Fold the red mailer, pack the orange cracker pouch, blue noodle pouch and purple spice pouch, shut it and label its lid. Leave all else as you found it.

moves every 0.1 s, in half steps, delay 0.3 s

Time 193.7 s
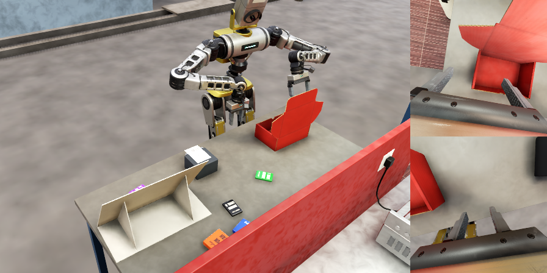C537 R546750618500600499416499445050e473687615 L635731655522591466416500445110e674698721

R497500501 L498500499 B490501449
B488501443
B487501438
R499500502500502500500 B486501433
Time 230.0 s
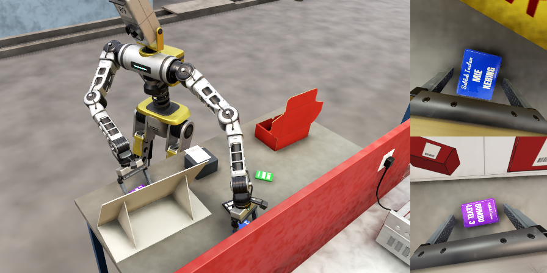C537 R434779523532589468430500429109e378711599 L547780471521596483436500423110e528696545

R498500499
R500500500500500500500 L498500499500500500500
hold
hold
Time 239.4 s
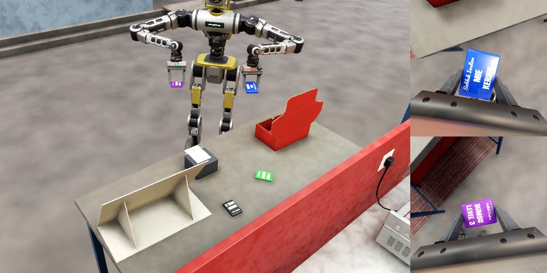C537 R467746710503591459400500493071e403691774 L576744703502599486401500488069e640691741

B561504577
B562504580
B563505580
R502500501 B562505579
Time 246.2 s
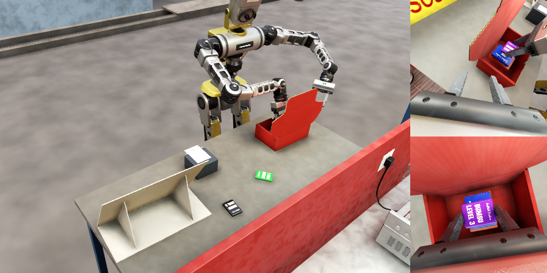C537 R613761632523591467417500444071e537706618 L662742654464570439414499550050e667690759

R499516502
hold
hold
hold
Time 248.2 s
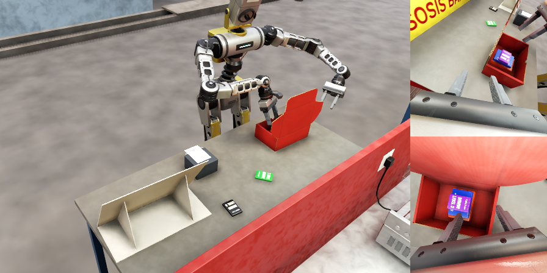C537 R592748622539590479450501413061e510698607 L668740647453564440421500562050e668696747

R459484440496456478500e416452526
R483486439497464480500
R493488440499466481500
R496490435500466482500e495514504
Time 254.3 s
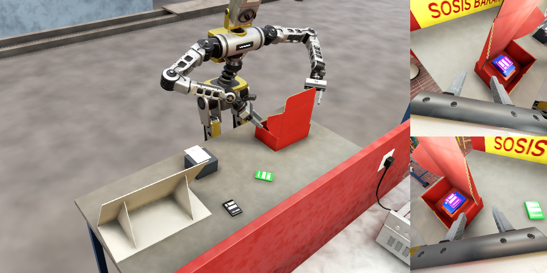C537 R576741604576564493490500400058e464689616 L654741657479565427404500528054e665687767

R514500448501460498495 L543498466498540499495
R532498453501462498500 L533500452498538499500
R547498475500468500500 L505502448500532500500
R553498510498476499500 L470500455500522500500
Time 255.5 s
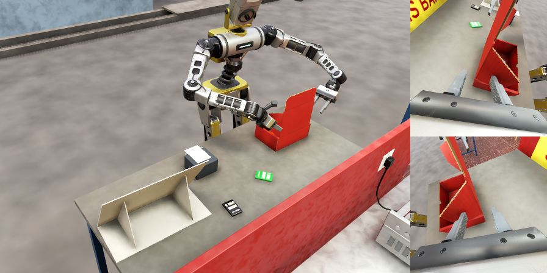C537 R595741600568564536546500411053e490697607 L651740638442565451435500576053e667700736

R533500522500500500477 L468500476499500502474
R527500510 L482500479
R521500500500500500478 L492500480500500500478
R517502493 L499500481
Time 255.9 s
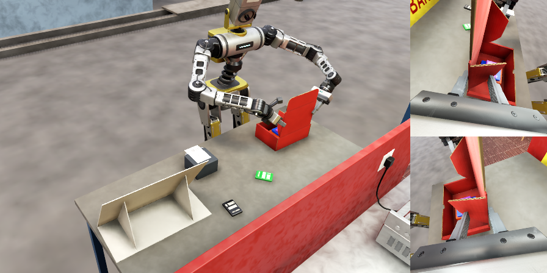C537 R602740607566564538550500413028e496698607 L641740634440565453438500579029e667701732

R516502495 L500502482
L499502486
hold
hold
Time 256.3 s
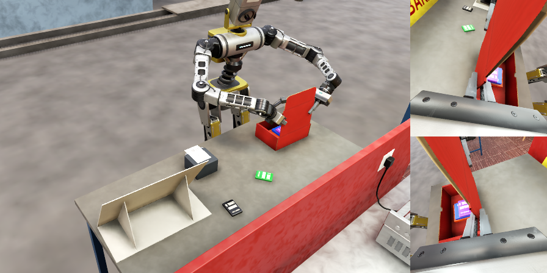C537 R605740607566565539551500414007e500698606 L640740631439564454440500580008e666701728

R505502507500504500526 L496502495500492500525
R498502512 L493502505
R484502505500508500540 L501502519499492497525
R466500496500508500518 L516500529
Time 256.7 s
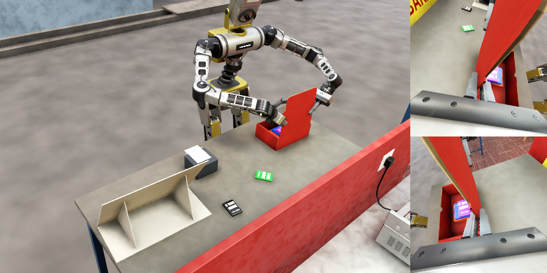C537 R605740607565565540552500415007e501699606 L640740631438564455441500581011e666702727

R458500485500508500508e456488502 L531500532500492500505
R455500474500508500500 L541502533500490500500
R451500469500510500500 L548500533500490500500
R449502468500512500500 L550500533500488500500e505484541
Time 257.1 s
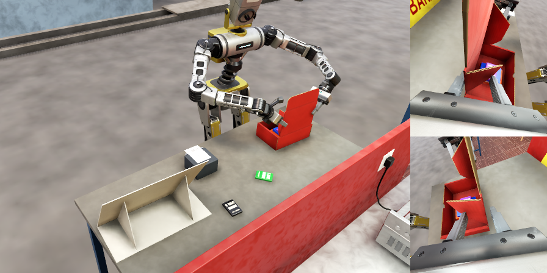C537 R601740607567564537549500413056e496698607 L641740635440565452438500578056e667701732

R461500475500510500500 L538500527500490500500
R483500489 L518498512
R497500496
hold
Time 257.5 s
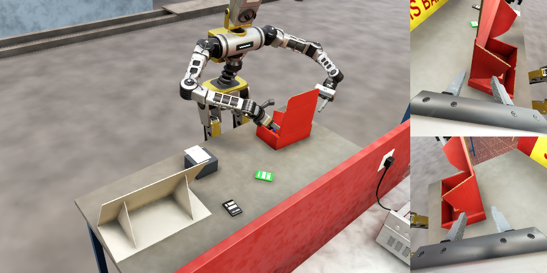C537 R592741602569564532542500409056e486696608 L650741641444564448432500573056e668699740

R500500500
hold
R500476500496498507500 L502510510504502497508
R502432496490496519500 L505528525510508490500
R510402498484492530500 L502540535514514482508
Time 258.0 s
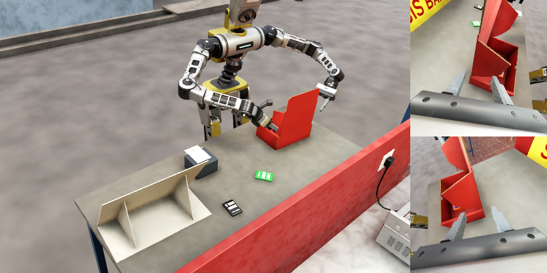C537 R590740600570564531541500409056e484696608 L653740643445564447431501572056e668698742

R518404505482492534500e557426478 L496542534516516479500
R529418509483492532496e573426482 L481542526516516479507
R544434515483492532500 L464540517515516481500
R556448523486492531500 L456540511514514482506
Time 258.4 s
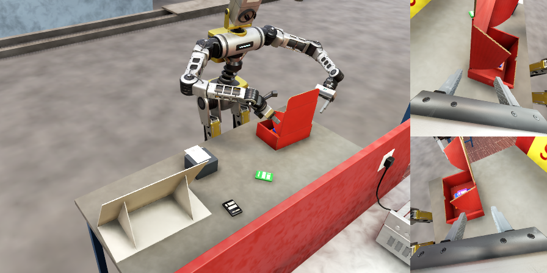C537 R590728600560574529544499410056e488688606 L653745647447571454435501576072e668698743

R564460529488492527500 L456536506513512484500
R568474534490494519500 L467530503508508489500
R570492539492496511500 L483522502504504493500
R571504542495498509500e580484524 L495520502
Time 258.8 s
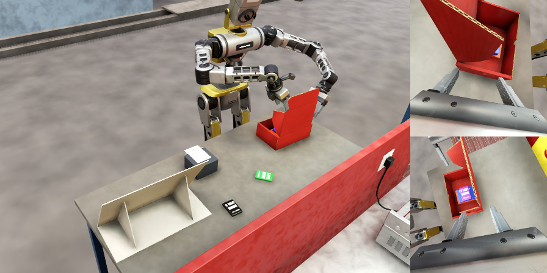C537 R599713603539589522549499413052e507674603 L646754651454583468444501583085e668698740

R571506542497500505500e576488527 L498518499
R555504534496500503473e556494523 L500516500
R526504516e526500511 L500510500
R505500503500500500460e505498503 L500514500
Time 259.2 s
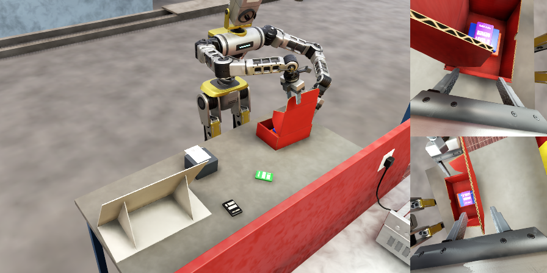C537 R614710611528595517552500415052e527668608 L642760652458587474448500585085e667700737

R501500498500500500475 L502518501
L502520501
hold
hold
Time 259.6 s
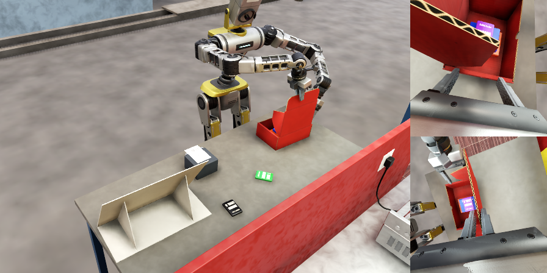C537 R621711616526595516552500415013e535667611 L642761652457586473447500585085e667700737

hold
hold
R505502496
hold
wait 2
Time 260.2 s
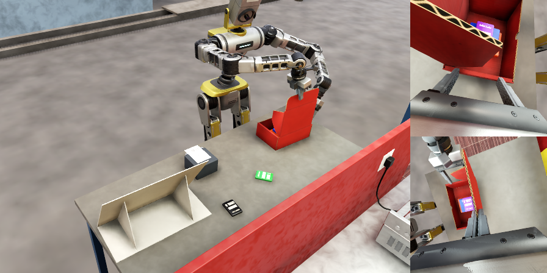C537 R621711616526595516552499415002e535667611 L642761652457586473448500585085e667701737

R500506504478500486500
R495510509453500473500
R493514512444500465500
R495516509443500467500
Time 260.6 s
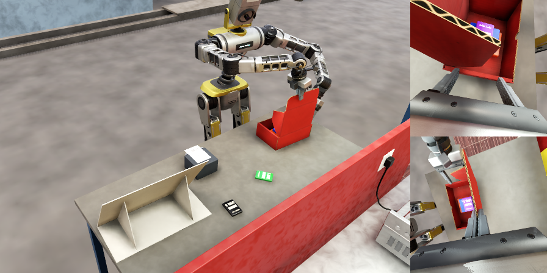C537 R621711616526595516552500415002e535667611 L642761652457586473448500585085e667701737

R497520505444500468500
R498524504444500468500
R500528500444500468500
R502530496444500468500
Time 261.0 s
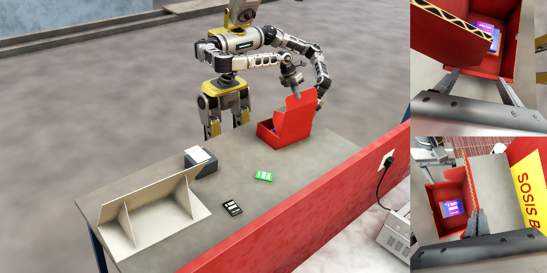C537 R619712618548586481547457423002e524664607 L642761652457586473448500585085e667701737

R504532493446500469500e529544504
R506532492448502470500e536552508
R509534487448502470500e537560511 Le500500500
R512536482446502469500e540566514 Le499496497
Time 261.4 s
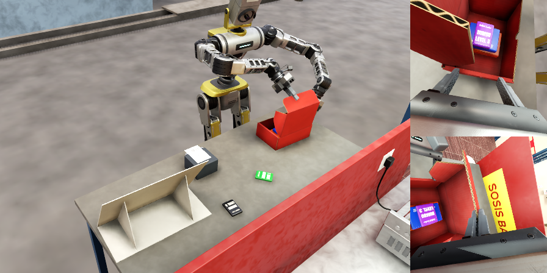C537 R619715619567555451530419450002e524668607 L642761652456586473448500585085e667701737

R516538474446502469500e540566519
R516536474453502473512e530570520
R503514495488502493500e502532505
R487490520526502516525e481482490
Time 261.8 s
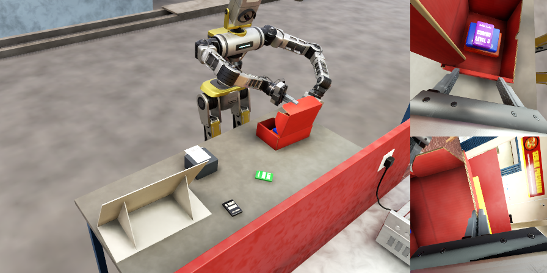C537 R620721617576513436507401488002e532680609 L642761652457586473448500585085e667700737

R480474533544502528500e473456483
R480472533548500530513e472450485
R480474533549500531500e474446486
R481474535547502532500e481448492 Le498508499
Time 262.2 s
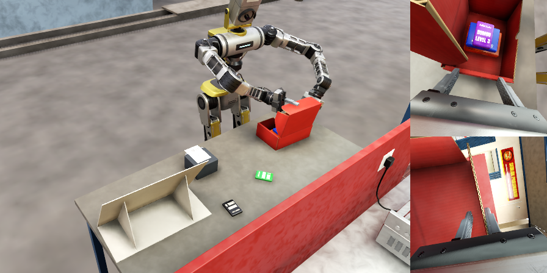C537 R620724617576500435500400499030e533687610 L642761651457586473447500585085e667700737

R489472546543510534500e513450505
R498472555537518538504
R501472562533522540500
R499476561531522539500
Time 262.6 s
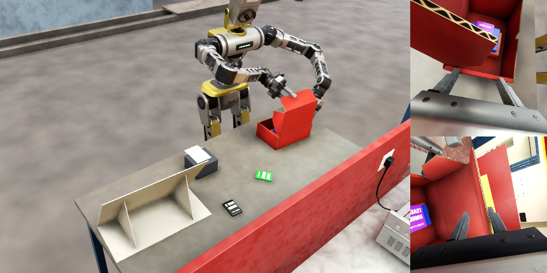C537 R616717625571539442521409465043e528676607 L642761651457586473448500585085e667700737

R497484539521514525500
R500496513
hold
hold
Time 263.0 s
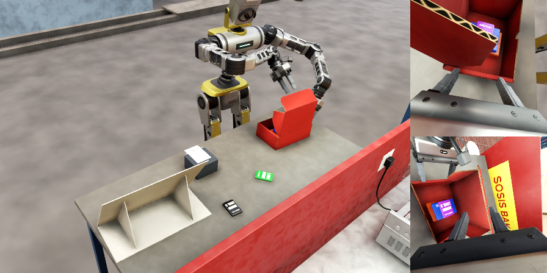C537 R615711638548570447537429440047e540668613 L642761651457586473448500585085e667700737

R510490481509502509503
R519478460516504517506
R521470452518504521500
R520472454518504521504
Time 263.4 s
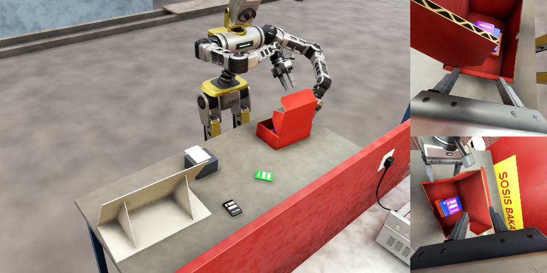C537 R615710640544574449539433437047e542667615 L642761651457586473448500585085e667700737

R522470455519506519500
R525476457517506518500
R537502468510502512500
R551532477503500504500
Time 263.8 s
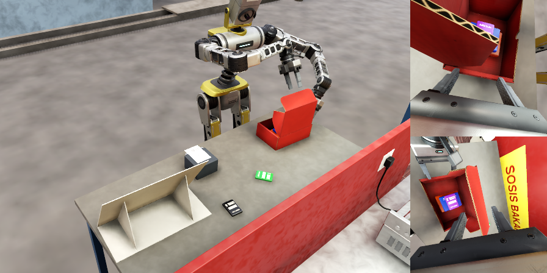C537 R618705632533584456545445429057e542665615 L642761651457586473448500585085e667700737

R557546483
R552544487
R523538512
R490534536
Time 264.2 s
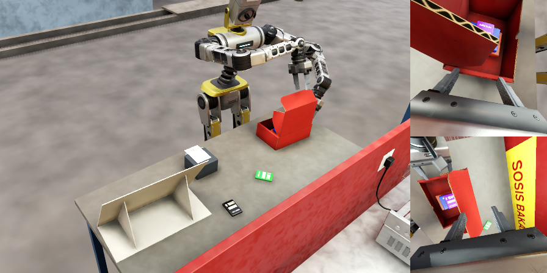C537 R625703625522591464548458423057e547665619 L642761651457586473448500585085e667700737

R472530549e489506492
R469530549
R471534546
R474536545
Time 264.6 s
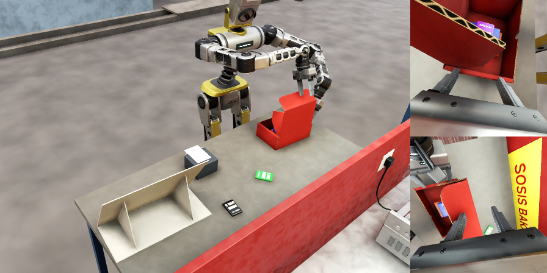C537 R631712627522591464548458423056e552669621 L642761651457586473447500585085e667700737

R475542543
R477546540
R479550536
R480554533
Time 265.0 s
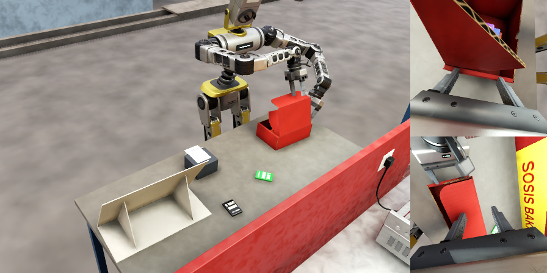C537 R624719637523590464547457423056e550671620 L642761651457586473448500585085e667701737

R486556526
R490556519500500500496
R495552509
R501548498
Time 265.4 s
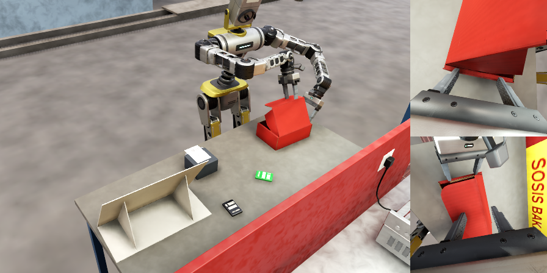C537 R619729645523590464547457423056e551677620 L642761651457586473448500585085e667701737

R508544489
R510540485
R507536490
R502536496500500500504e501510503
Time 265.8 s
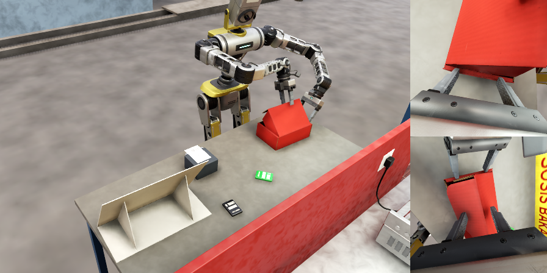C537 R617740648523590464547457423053e551683621 L642761651457586473448500585085e667701737

R501538498
R499536497500502500505
R498534499
R500530500
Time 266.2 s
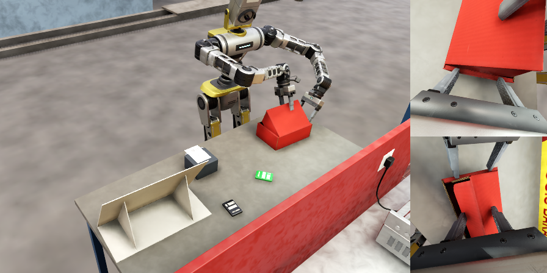C537 R618747647523591464548458423058e551686621 L642761651457586473447500585084e667701737

R502520496499500502497
R501510498503500504507
R493504510514500508500
R485504519525500513504
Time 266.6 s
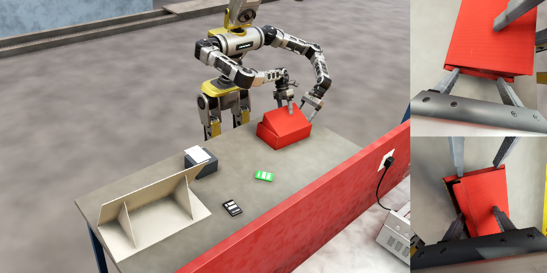C537 R618754648523590464547457423064e552689622 L642761651457586473447500585084e667700737

R480510521527500517500
R478518516526500516500
R476526507522500514500
R478530499515500510500
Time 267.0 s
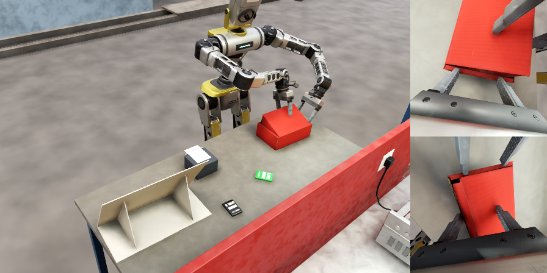C537 R616755650518594472549467420075e551691622 L642761651457586473447500585084e667700737

R487528495508500506500
R495524497
R499514497502502501500
hold
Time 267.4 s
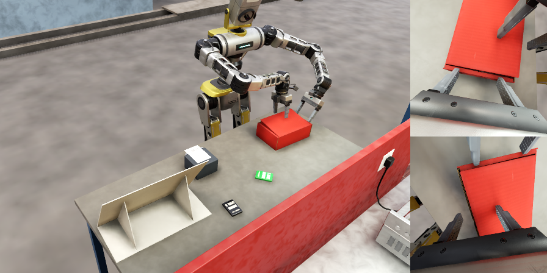C537 R611759652509599486552484416075e547695620 L642761651457586473447500585085e667700737

R501502498
hold
R501498498 L499514502
R501474498 L499494502
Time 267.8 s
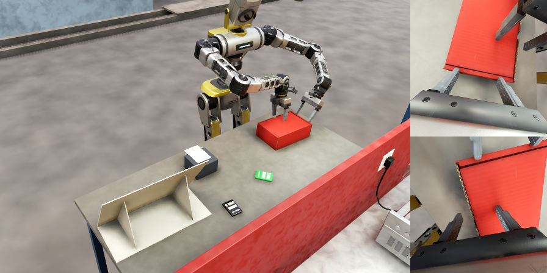C537 R611762652508599488552486416075e547696620 L642761651457586473447500585085e667700737

R498448492 L499470502501500498488
R482442470497498496500e474462472 L500452491502500496500
R463454442493496492500e446462457 L500452482503500495471
R443470411492496489500 L501466478504500493500
R429482394489494487500 L501478478504498493475
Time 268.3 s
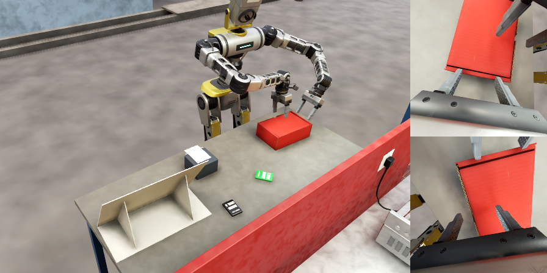C537 R610755651508599488552486416075e546694619 L642757652457587474447500585073e668699737

R416486394488494484500 L502480476504498493500
R406490400488494484494 L502478474504500493500
R400494406488494484500 L500486482
R394498414488494484496e338486502 L499496493
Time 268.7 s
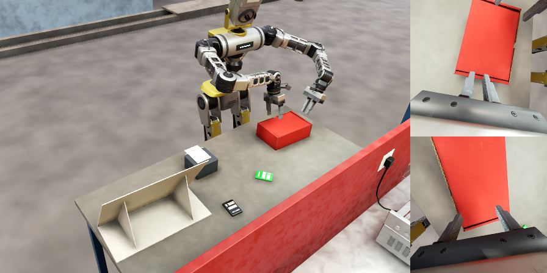C537 R597749631517597481553475419075e528687608 L642750647462589476447500585019e668697733

R387502424488494484500e334486523
R383502431488494484496e333490545
R379504438488494484500e335494568
R375506445489494483496e346488590
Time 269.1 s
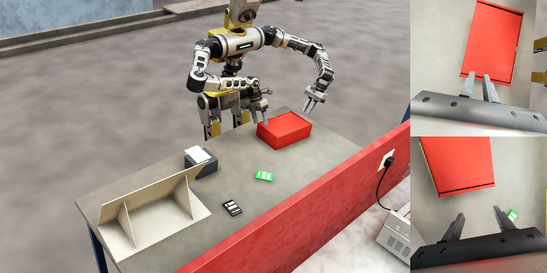C537 R575747612530592474553461425065e495685604 L642747644464591477447500585019e668695728

R374508451489494483500
R371508456489494483496
R369510462489494483500
R373510466491494484500
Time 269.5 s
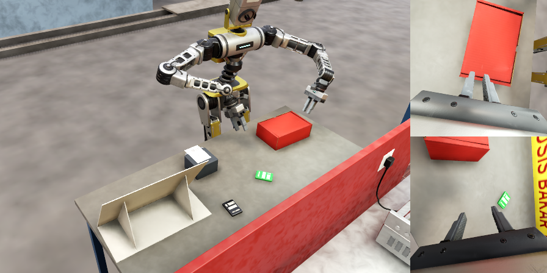C537 R549748599543584468551448431057e460683618 L642747644464590477447500585019e668696728

R398506475491494486500
R426502481492496489500
R438502485495498493500e484486539
R438504485495498493500e486506540
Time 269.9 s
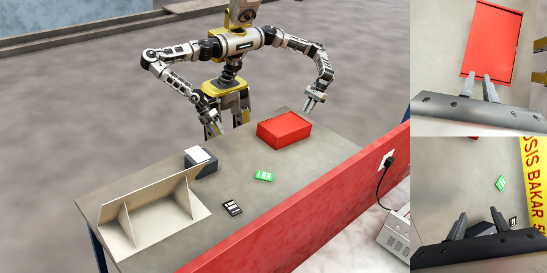C537 R521750591555576465546437437053e438677642 L642747644464590477447500585019e668695728

R432504484493496492500e482524551 Le500500500
R424504485494496490500e481540560 Le500498500
R422502485494494490500e486550560
R415502484493494487500e491560559
